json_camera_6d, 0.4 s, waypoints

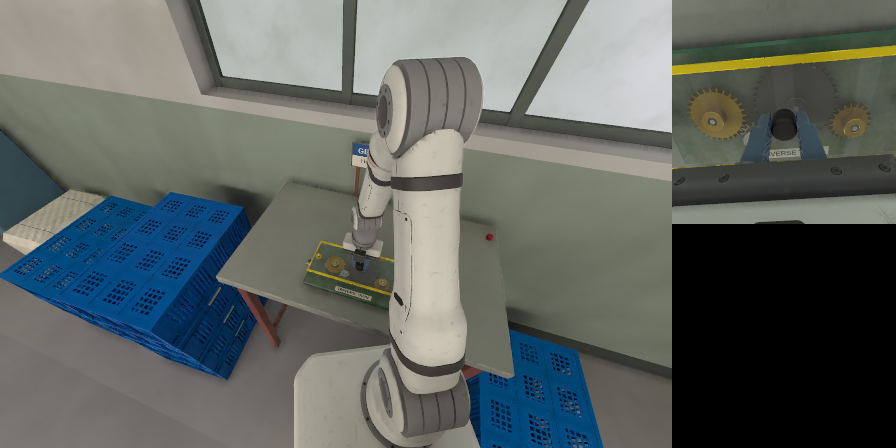R 79 132 804, 0 67 74, 95 23 -21, 25. Base. Camera 753, 0 -67 -74
{"arm": {"position": [0.079, 0.132, 0.804], "rotation": [0.315, -0.702, 0.639, 0.949, 0.235, -0.211], "gripper": 0.025}, "base": [0.000, 0.000, 0.000]}

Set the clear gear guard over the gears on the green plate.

{"arm": {"position": [0.078, 0.132, 0.804], "rotation": [0.315, -0.702, 0.639, 0.949, 0.234, -0.211], "gripper": 0.040}, "base": [0.000, 0.000, 0.000]}
